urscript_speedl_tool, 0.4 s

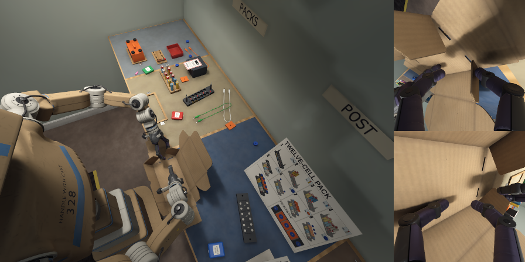R -93 986 319, -17 73 66, -33 -68 66, 36, tips 0 -25 145, 0 27 147. L -134 965 418, 37 79 -50, 29 41 86, 48, tips 0 33 146, 0 -31 147. Base. Camera 1869, 3 86 50, 100 -3 0

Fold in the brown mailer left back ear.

speedl(in_tool([-0.001, -0.001, 0.000, 0.00, 0.00, 0.00]), a=5) # right
rq_move(146) # right
set_thumb([0.000, 0.000, 0.000]) # right
set_index([0.000, 0.000, 0.000]) # right
speedl(in_tool([0.000, -0.006, 0.001, 0.01, 0.01, 0.01]), a=5) # left
rq_move(165) # left
set_thumb([0.000, -0.006, -0.001]) # left
set_index([0.000, 0.000, 0.000]) # left
set_base([0.000, 0.000, 0.000])
